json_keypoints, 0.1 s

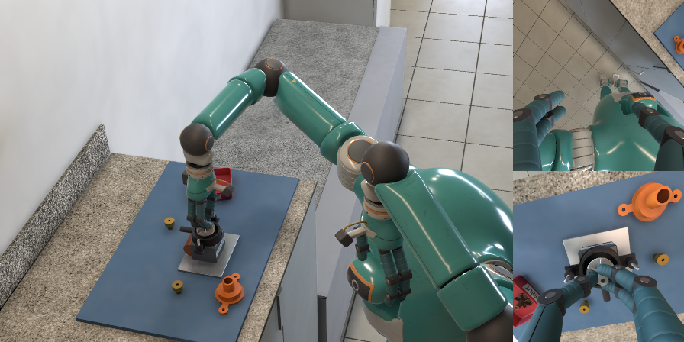R 382 -371 1039, 2 0 -100, 75 67 1, 0, tips 0 -7 144, 12 6 145, -12 11 146. L 247 178 1301, 1 0 -100, 0 -100 0, 92, tips 0 55 145, 12 -54 147, -12 -54 147. Base. Camera 763 991 2288, -28 -73 -62, -91 40 -6
{"right": {"points": [379.8, -371.2, 1159.3, 374.2, -377.9, 1039.2, 389.1, -364.6, 1039.4], "thumb": [0.0, -7.3, 144.4], "index": [11.5, 6.2, 144.8], "middle": [-11.5, 10.6, 146.2]}, "left": {"points": [245.8, 178.1, 1420.6, 246.8, 122.0, 1300.6, 247.0, 234.1, 1300.6], "thumb": [0.0, 55.2, 145.1], "index": [11.5, -54.2, 146.9], "middle": [-11.5, -53.8, 146.7]}, "base": [0.0, 0.0, 0.000]}

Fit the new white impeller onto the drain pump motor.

{"right": {"points": [378.6, -372.3, 1147.2, 372.1, -379.2, 1027.1, 387.4, -365.6, 1027.2], "thumb": [0.0, 1.4, 140.0], "index": [11.5, 2.1, 143.2], "middle": [-11.5, -0.3, 142.0]}, "left": {"points": [246.6, 177.4, 1420.4, 247.6, 121.1, 1300.4, 247.7, 233.8, 1300.5], "thumb": [0.0, 55.4, 145.0], "index": [11.5, -54.5, 146.9], "middle": [-11.5, -54.2, 146.7]}, "base": [0.1, 0.1, 0.000]}
